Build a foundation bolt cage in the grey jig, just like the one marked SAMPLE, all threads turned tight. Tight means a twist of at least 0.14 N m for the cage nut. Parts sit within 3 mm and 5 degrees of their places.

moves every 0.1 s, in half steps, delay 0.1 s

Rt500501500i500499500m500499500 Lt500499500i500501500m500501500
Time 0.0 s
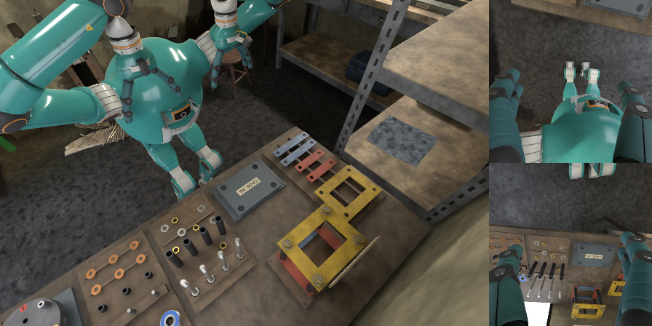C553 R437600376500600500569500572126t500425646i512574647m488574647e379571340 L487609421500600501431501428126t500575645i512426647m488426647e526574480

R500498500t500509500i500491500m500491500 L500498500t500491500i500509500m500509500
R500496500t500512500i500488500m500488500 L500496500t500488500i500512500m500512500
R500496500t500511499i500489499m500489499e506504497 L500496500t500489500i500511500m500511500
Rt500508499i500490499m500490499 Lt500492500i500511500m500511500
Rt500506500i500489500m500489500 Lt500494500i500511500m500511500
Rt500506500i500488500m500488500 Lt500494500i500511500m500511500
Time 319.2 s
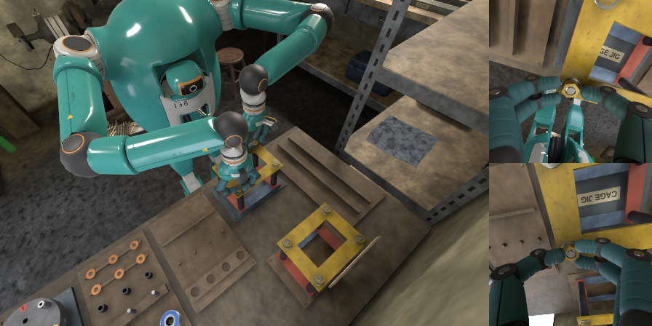C553 R491645337500600500590500544011t500485629i512513630m488513630e417593328 L503646379500600500449500414023t500521629i512480630m488481630e551580436

R503502499500594500500 L500502500499386502500
R503502499500592500500 L500500500499386502500
R500502500500592500500 L500500500500384500500
R500502500500592500500e498504499 L500500500502384501500
R501502498500592500500 L501500498499384502500e500496500
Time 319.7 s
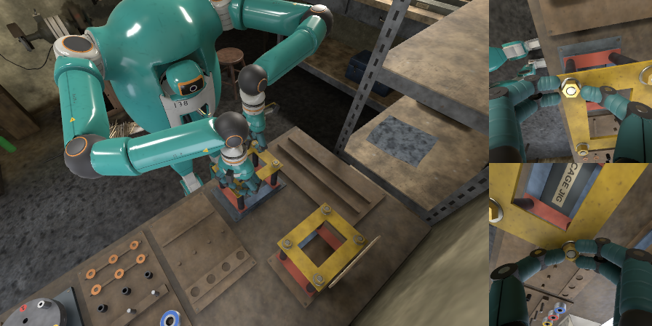C553 R491646337500600500591500459011t500485629i512513630m488513630e417595329 L503646379501600500552500415023t500521629i512480630m488481630e550581436

R501502498500594500500 L503500499499384502500
R501502498500594500500 L500500500499386502500
R501502498500592500500 L500502500500386500500
R500502500500592500500 L500500500500386500500
R500502500500586500500 L501500498499392502500
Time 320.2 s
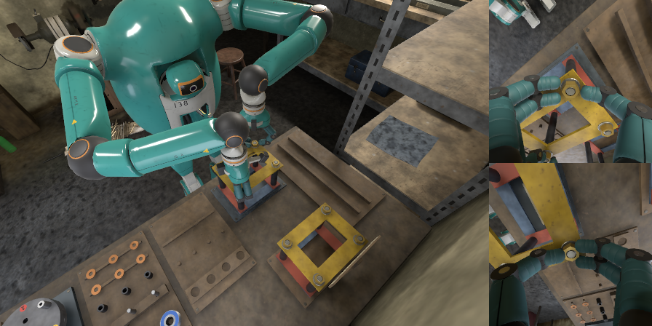C553 R491646337500600500527500404011t500485629i512513630m488513630e418597329 L503646379500600500600500506023t500521629i512480630m488481630e551581436

R501502498500554500500 L500500500499432502500
R501502498500520500500
hold
hold
Rt500504499m500496498 L501500498502500501500
Rt500501499i500499499m500499499
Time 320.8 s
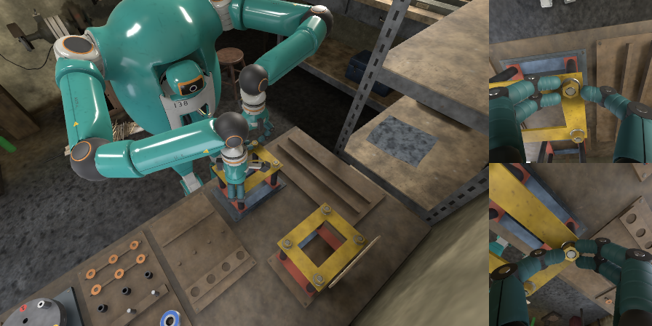C553 R491646337500600500494500400011t500485629i512513630m488513630e418598329 L503646379500600500589500545023t500521629i512480630m488481630e551582436

Rt500499500i500501500m500501500 L500500500500500500500
Rt500498500i500502500m500502500
Rt500497500i500504500m500504500
Rt500496500i500505500m500505500
hold
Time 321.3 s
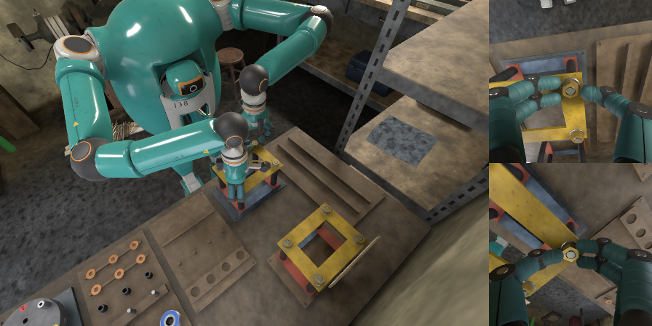C553 R491646337500600500494500400016t500482629i512515630m488515630e418598329 L503646379500600500589500546023t500521629i512480630m488481630e551582436

Ri500502500m500502500
R499500502500492500500
R500500500500452500500e497488496
R500500500500412500500
R500498500500392500500i500501501m500501501
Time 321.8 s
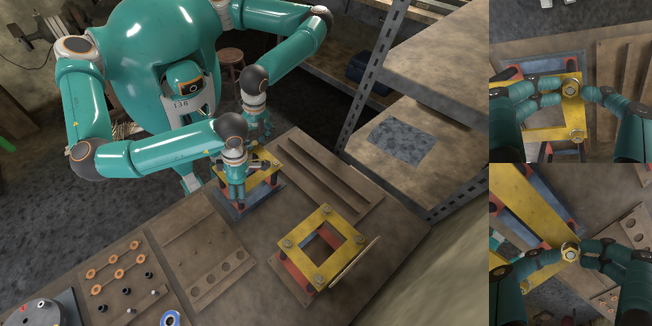C553 R491646337500600500510500400022t500480629i512519630m488519630e418598329 L503646379500600500589500546023t500521629i512480630m488481630e551582436

R500500500500388500500
R500500500500388500500
R500500500500388500500
R500500500500388500500
R500500500500388500500e499486497
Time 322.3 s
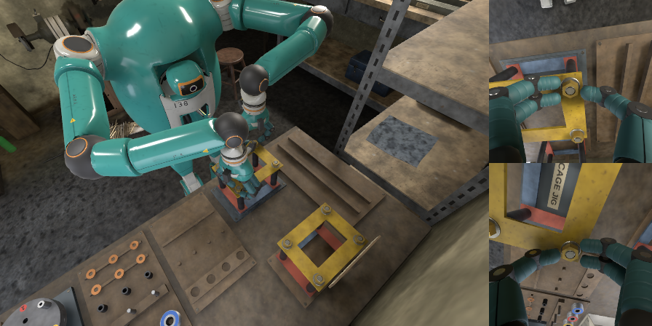C553 R491646337500600500591500458023t500479629i512519631m488519631e417595328 L503646379500600500589500546023t500521629i512480630m488481630e551582436

R500500500500388500500
R500500500500396500500
R500500500500434500500
hold
hold
